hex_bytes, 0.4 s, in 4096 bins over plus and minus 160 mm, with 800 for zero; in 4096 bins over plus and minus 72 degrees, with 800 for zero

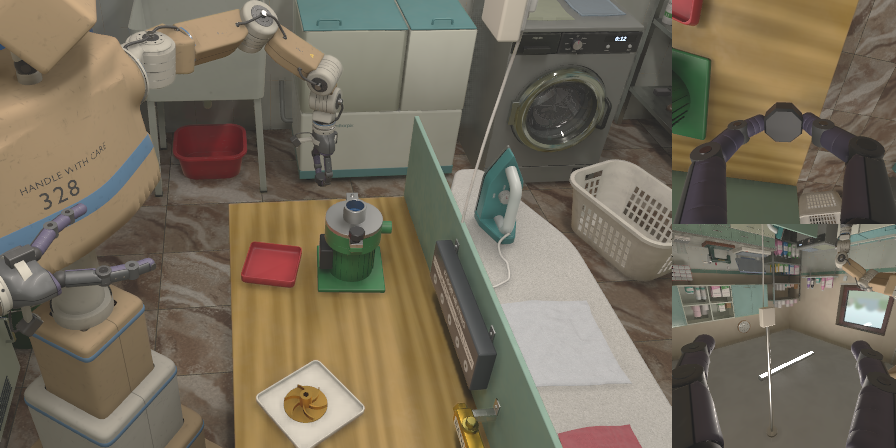R -267 607 700, 66 7 75, -75 -4 66, 126, tips 0 -74 146, 0 74 147. L 14 1085 1532, 0 100 0, -36 -1 93, 29, tips 0 23 146, 0 -23 146. Base. Camera 1226, 3 63 78, 100 -5 0

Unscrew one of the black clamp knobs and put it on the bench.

800800800800800800000800800800800800800A8B8B0A80807801C3BE32800800800800800800800800800
